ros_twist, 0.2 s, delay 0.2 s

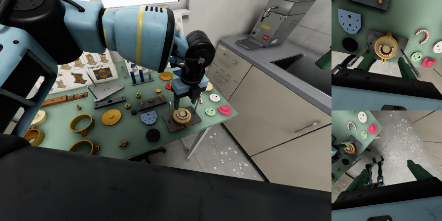R 394 -308 1234, 0 0 -100, 0 -100 0, 110. L 461 -27 997, 1 0 -100, 50 -87 0, 67. Base. Head 8 54. Camera 168 10 1340, 58 8 -81, 14 -99 0

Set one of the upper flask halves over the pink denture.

right_twist: {linear: {x: 0.000, y: 0.000, z: 0.000}, angular: {x: 0.00, y: 0.00, z: 0.00}}
right_gripper: {position: 0.110}
left_twist: {linear: {x: -0.023, y: 0.105, z: 0.153}, angular: {x: 0.01, y: -0.01, z: -0.12}}
left_gripper: {position: 0.105}
cmd_vel: {linear: {x: 0.000, y: 0.000}, angular: {z: 0.00}}
head: {pan: 0.00, tilt: 0.00}
